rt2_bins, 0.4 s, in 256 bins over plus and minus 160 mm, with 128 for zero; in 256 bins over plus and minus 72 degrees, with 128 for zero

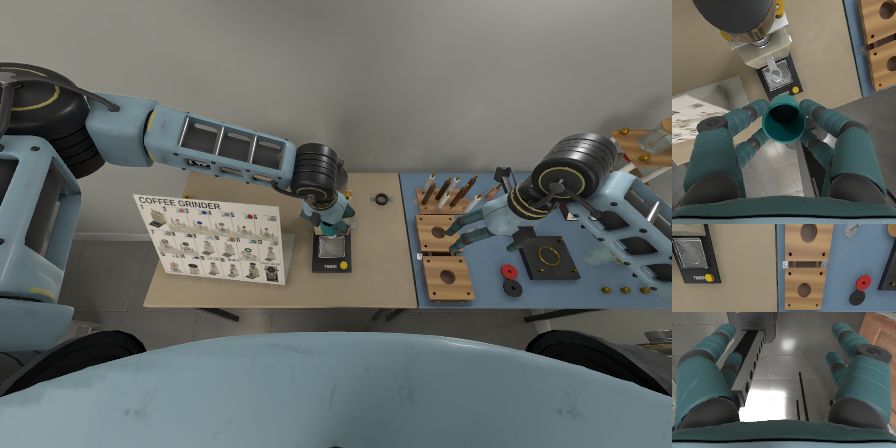R 329 -301 1125, 1 0 -100, 0 -100 0, 100, tips 19 -58 131, 19 58 131, -19 58 131, -19 -59 131. L 402 14 1082, 19 -8 -98, -38 -92 0, 30, tips 19 23 130, 19 -23 130, -19 -24 131, -19 24 131. Base. Head 0 62. Camera 118 -2 1590, 47 0 -88, 0 -100 0

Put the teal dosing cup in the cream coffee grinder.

0 128 128 128 128 128 128 27 128 128 128 128 128 128 128 128 128 128 128 128 129 128 62 128 128 128 220 128 128 128 128 128 128 128 128 128 128 128 128 128 128 128 128 128
